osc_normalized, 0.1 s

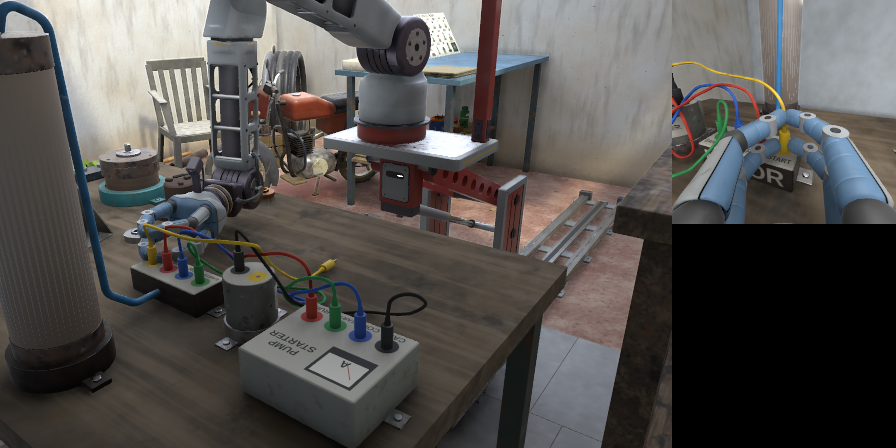R 967 40 65, 95 33 -1, 33 -94 3, 0, tips 19 -3 147, 18 8 148, -18 11 146, -18 -12 146. Camera 1405 703 395, -73 -57 -38, -61 80 -1

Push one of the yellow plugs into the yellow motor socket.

[-0.003, -0.001, -0.015, 0.007, 0.000, 0.000, 1.00, 0.000, 0.000, 0.000, 0.000, 0.000, 0.000, 0.000, 0.000, 0.000, 0.000, 0.000, 0.000]
